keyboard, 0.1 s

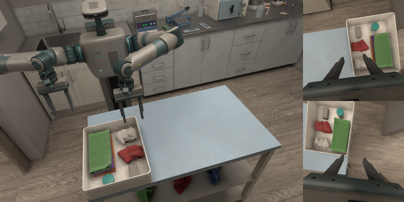R -491 646 702, 4 99 -14, -97 0 -26, 76. L -140 684 662, 4 98 -17, -97 0 -25, 76. Base. Camera 1761, -5 66 75, 100 7 0

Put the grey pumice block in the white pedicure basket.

L> d11 r3 w15
